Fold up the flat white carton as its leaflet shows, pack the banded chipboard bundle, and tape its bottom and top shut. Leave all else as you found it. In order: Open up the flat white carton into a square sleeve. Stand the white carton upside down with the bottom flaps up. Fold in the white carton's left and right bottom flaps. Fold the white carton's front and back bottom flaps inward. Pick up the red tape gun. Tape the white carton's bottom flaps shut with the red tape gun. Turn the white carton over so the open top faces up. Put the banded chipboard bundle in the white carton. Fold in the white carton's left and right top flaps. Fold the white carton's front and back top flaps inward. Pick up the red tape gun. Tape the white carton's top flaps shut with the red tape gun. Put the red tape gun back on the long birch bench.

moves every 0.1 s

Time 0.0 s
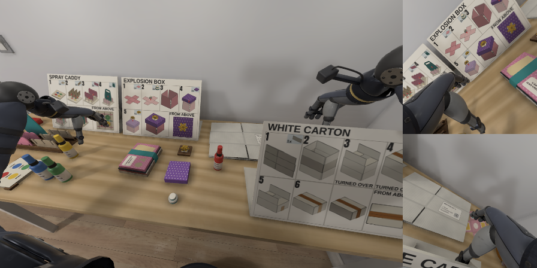C539 R590562338500600500527500596096t515488623i521606624m504606625r487607622l472604602e626555260 L390585357500600500473500404096t515512623i521394624m504394625r487393622l472396602e371582271

hold
R500499500 L500499500
R500496500e500496500 L500496500e500496500
R500492500e500492500 L500492500e500492500
R500489499e500489500 L500489500e500489500
R500486499e500486500 L500486500e500486500
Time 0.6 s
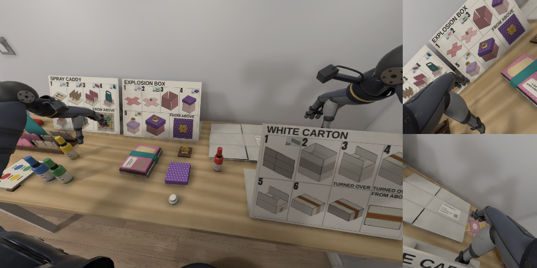C539 R590562338500600500527500596096t515488623i521606624m504606625r487607622l472604602e626555260 L390585357500600500473500404096t515512623i521394624m504394625r487393622l472396602e371581271

R500482500e500482500 L500482500e500483500
R500479500e500480500 L500479499e500480500
R500476500e499478501 L500476499e500477500
R500475500e499477501 L500474500e499476501
R500478499e500479501 L500478500e500479501
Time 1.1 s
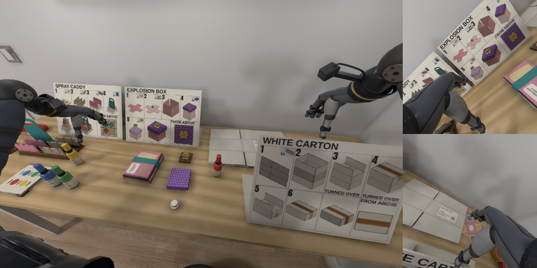C539 R590560338500600500527500596096t515488623i521606624m504606625r487607622l472604602e626554261 L390583357500600500473500404096t515512623i521394624m504394625r487393622l472396602e371580271

R500479500e500480500 L500480500e500480500
R500479500e500479500 L500479500e500479500
R500480500e500479500 L500479500e500479500
R500479500e500479500 L500479499e500479500
R500480500e500480500 L500481500e500481499
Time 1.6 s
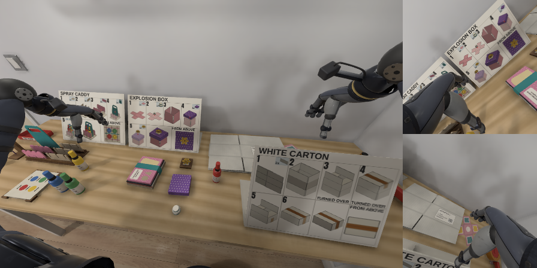C539 R590560338500600500527500596096t515488623i521606624m504606625r487607622l472604602e626554261 L390583357500600500473500404096t515512623i521394624m504394625r487393622l472396602e371580271

R500480500e500480500 L500480500e500480500
R500480500e500480499 L500480500e500480500
R500481500e500481499 L500480500e500481500
R500481499e500482500 L501481500e500481500
R500481499e500481500 L501481500e500481500
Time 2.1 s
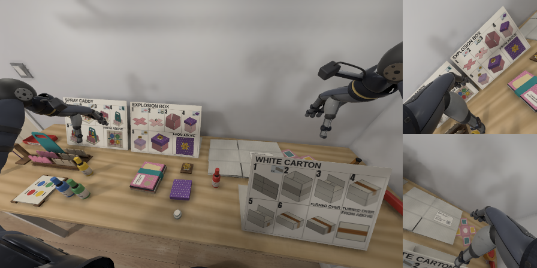C539 R590560338500600500527500596096t515488623i521606624m504606625r487607622l472604602e626554261 L390583357500600500473500404096t515512623i521394624m504394625r487393622l472396602e371580271

R500481500e500481500 L500481500e500481500
R501481500e500481500 L500481499e500481500
R500480500e500481500 L500480499e500481500
R500480500e500480500 L500480500e500481500
R500480500e500480500 L500480500e500481500
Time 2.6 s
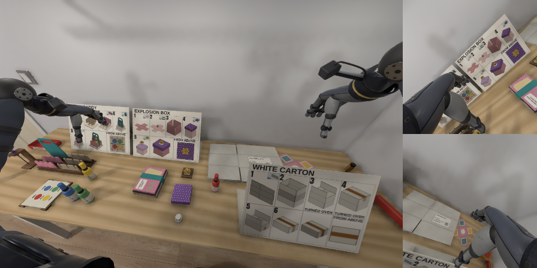C539 R590560338500600500527500596096t515488623i521606624m504606625r487607622l472604602e626554261 L390583357500600500473500404096t515512623i521394624m504394625r487393622l472396602e371580271

R500481500e500481500 L500481500e500481500
R500483500e500482500 L500483500e500482499
R500481500e500481500 L500481500e500481500
R500480499e500481500 L500480500e500481500
R500481499e500481500 L500481500e500481500
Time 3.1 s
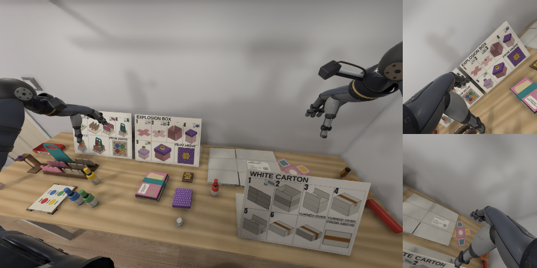C539 R590560338500600500527500596096t515488623i521606624m504606625r487607622l472604602e626554261 L390583357500600500473500404096t515512623i521394624m504394625r487393622l472396602e371580271

R500482500e500482500 L500482500e500482500
R500482500e500482500 L500482500e500482500
R500481500e500482500 L500481500e500481500
R500481500e500481500 L500480499e500481500
R500482500e500482500 L500482499e500482500
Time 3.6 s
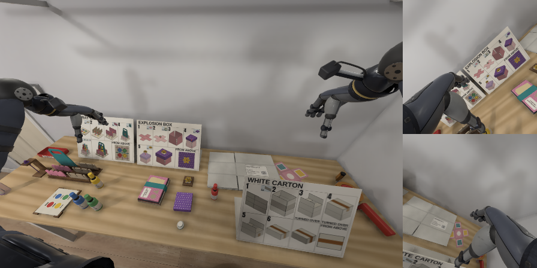C539 R590560338500600500527500596096t515488623i521606624m504606625r487607622l472604602e626553260 L390583357500600500473500404096t515512623i521394624m504394625r487393622l472396602e371579271

R500482500e500482500 L500483500e500483500
R500482500e500482500 L500483500e500483500
R500483500e500483499 L500483500e500483500
R500483500e500484500 L500483500e500483500
R501483499e500484500 L500483500e500483500
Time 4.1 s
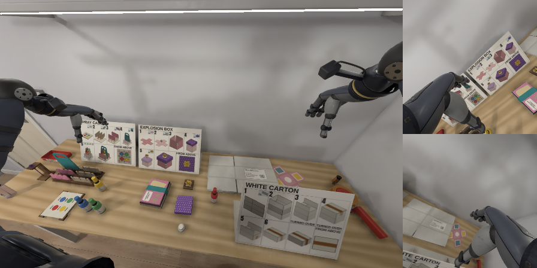C539 R590560338500600500527500596096t515488623i521606624m504606625r487607622l472604602e626554261 L390583357500600500473500404096t515512623i521394624m504394625r487393622l472396602e371580271

R500484499e500483499 L501483500e500483500
R500484500e500483499 L501483500e500483500
R500484500e500484500 L500484500e501484499
R500486500e501484498 L500486500e501485498
R500490500e501487498 L500490499e501489498
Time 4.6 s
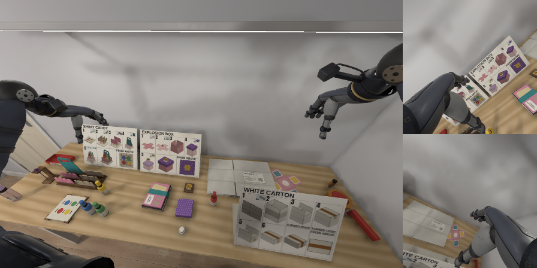C539 R590561338500600500526500596096t515488623i521606624m504606625r487607622l472604602e626554260 L390584357500600500473500404096t515512623i521394624m504394625r487393622l472396602e371580271

R500494500 L500494499
hold
R500499500
hold
hold
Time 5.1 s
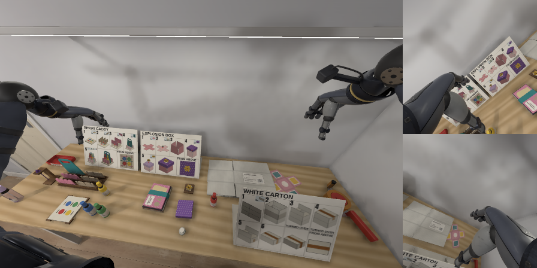C539 R590562338500600500527500596096t515488623i521606624m504606625r487607622l472604602e626555260 L390585357500600500473500404096t515512623i521394624m504394625r487393622l472396602e371581271

hold
R501501499 L500501500
R501508500e500508500 L500508500e500508500
R500517500e500517500 L500517500e500517500
R500523500e500522500 L500523500e500523500
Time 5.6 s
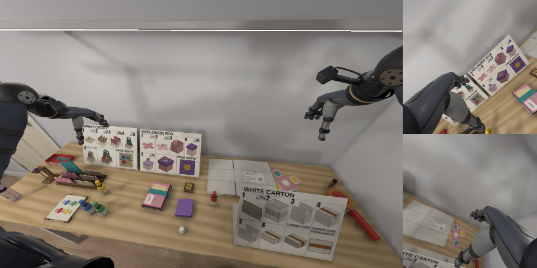C539 R590562338500600500527500596096t515488623i521606624m504606625r487607622l472604602e626555260 L390585357500600500473500404096t515512623i521394624m504394625r487393622l472396602e371582271

R500524501e500523499 L500524501e501524500
R500523500e500522499 L500523500e501522499
R500518499e500518500 L500518499e500518500
R500510499e499513501 L500510499e499512501
hold
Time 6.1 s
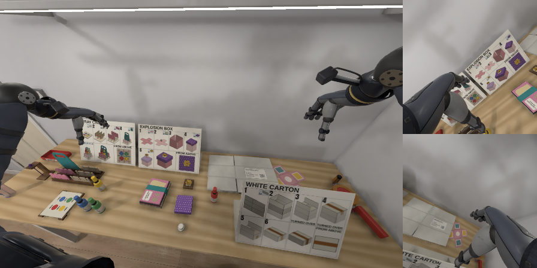C539 R590562338500600500527500596096t515488623i521606624m504606625r487607622l472604602e626555260 L390585357500600500473500404096t515512623i521394624m504394625r487393622l472396602e371582271

hold
hold
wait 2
R500500500
R498501501500500502500
R494502501501500505500
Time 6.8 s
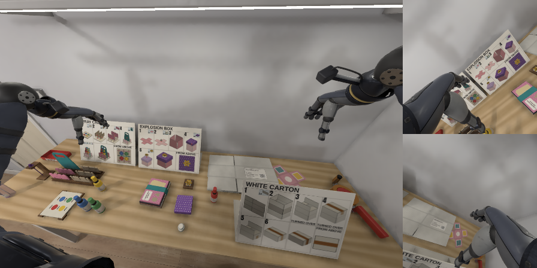C539 R590562338499600500527500596096t515488623i521606624m504606625r487607622l472604602e626556260 L390585357500600500473500404096t515512623i521394624m504394625r487393622l472396602e371582271

R489503502502501509500e502502498
R485504503503502512500e503503495
R481504503503502515500e503505495
R477504502502502519500e502506496
R473502502502504524500e503508494
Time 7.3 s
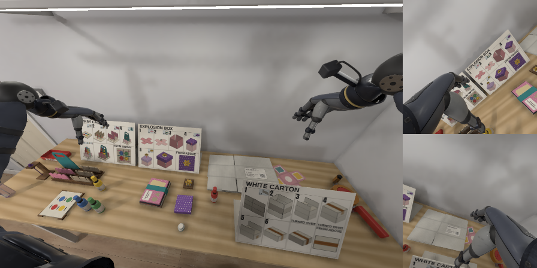C539 R579564340474597505529503596096t515488623i521606624m504606625r487607622l472604602e627558258 L390585357500600500473500404096t515512623i521394624m504394625r487393622l472396602e371582271

R469500501501505528500e503509494
R467498499500505531500e503512493
R466494498498506535500e504511491
R466489497495508538500e503510492 L500499500
R467485495492509542500e503511491
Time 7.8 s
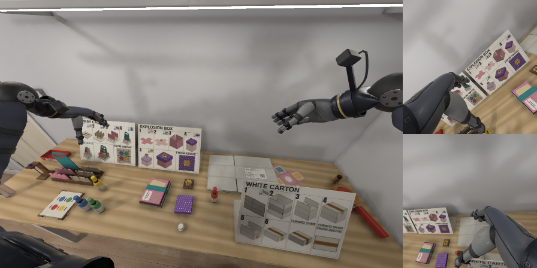C539 R562561340429570508532521592096t515488623i521606624m504606625r487607622l472604602e629563255 L390585357500600500473500404096t515512623i521394624m504394625r487393622l472396602e371582271

R471479494490509545500e505511487
R476475494486509548500e505512486
R483471495482510550500e504512487
R492469496478510552500e504512486
R500469498476509555500e503512486
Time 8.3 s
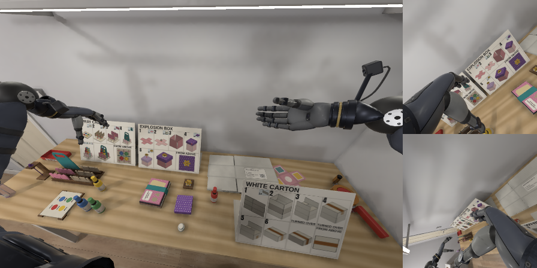C539 R547543337403484519503569572096t515488623i521606624m504606625r487607622l472604602e631569248 L390585357500600500473500404096t515512623i521394624m504394625r487393622l472396602e371582271

R509471501473508556500e504511484
R519475504470507557500e503510485
R527481507469506558500e503511484
R534489509468505559500
R539498510468504559500
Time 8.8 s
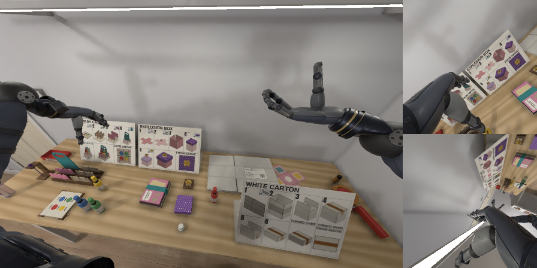C539 R561529341464428559430563534096t515488623i521606624m504606625r487607622l472604602e633574240 L390585357500600500473500404096t515512623i521394624m504394625r487393622l472396602e371582271

R542508511469504560500
R543518510470504560500
R543527508471505559500e501507485
R541535505473506557500e502503484
R537541502475507556500e502503485
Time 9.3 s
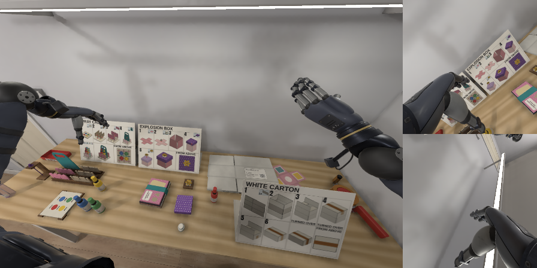C539 R584539347529467590404487526096t515488623i521606624m504606625r487607622l472604602e634577231 L390585357500600500473500404096t515512623i521394624m504394625r487393622l472396602e371582271

R534545498477509554500e501503486
R530548494479511551500e501502487
R526549489481514548500e501501488
R522548486483515544500e501500489
R518546483485516540500e501500489
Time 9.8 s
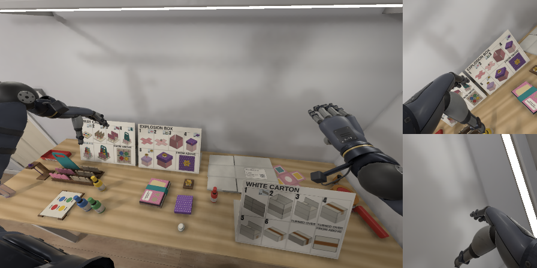C539 R602571343541548577466429562096t515488623i521606624m504606625r487607622l472604602e634578224 L390585357500600500473500404096t515512623i521394624m504394625r487393622l472396602e371582271

R515544481486516536500e501500489
R512540479487517532500e501499491
R509536479488517527500e501500493
R507532479490516523500e500500494
R505528481491514520500e500499495
